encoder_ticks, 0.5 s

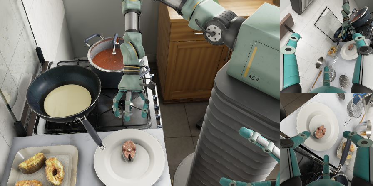R joints 5 102 -39 133 62 -16 87, 380 -344 153, 56 42 -72, 80 -50 33, 98, tips 0 -57 146, 49 29 147, -49 28 147. L joints 49 43 -27 121 -82 60 -153, 436 56 412, 10 -99 -7, -94 -7 -32, 142, tips 0 82 147, 71 -41 147, -71 -41 147. Torso joints 473. Camera 837 97 960, -52 -44 -73, -65 76 0
2105,3214,1610,3566,2752,1863,3042,98,0,-57,146,49,29,147,-49,28,147,2603,2535,1740,3421,1110,2732,312,142,0,82,147,71,-41,147,-71,-41,147,473

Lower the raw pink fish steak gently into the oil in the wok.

2076,3087,1700,3545,2817,1697,3000,98,0,-57,146,49,29,147,-49,28,147,2603,2535,1740,3422,1109,2731,313,142,0,82,147,71,-41,147,-71,-41,147,473
